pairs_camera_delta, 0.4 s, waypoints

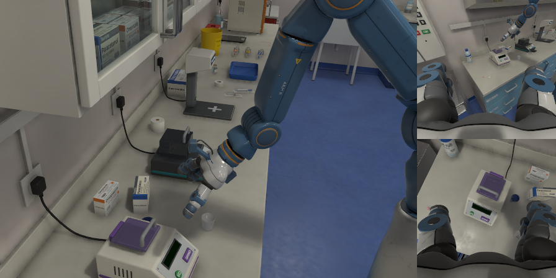R -42 115 844, -70 64 31, -7 -50 87, 115, tips 0 -71 116, 15 70 117, -16 70 117. L 282 311 367, -76 -30 58, 65 -29 70, 115, tips 0 72 116, 15 -71 117, -15 -71 117. Camera 792, 6 -87 -49

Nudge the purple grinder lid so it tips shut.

done
